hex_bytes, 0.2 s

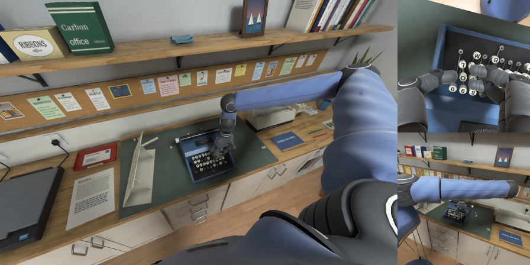R 138 707 511, 0 100 -1, -87 0 -48, 20, tips 0 -22 159, 15 19 160, -15 20 160. Base. Head -20 45. Camera 802, 0 71 70, 100 0 0

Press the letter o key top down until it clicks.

82878C7B68CD7FA801E02800800800800800800800800800800800800800800
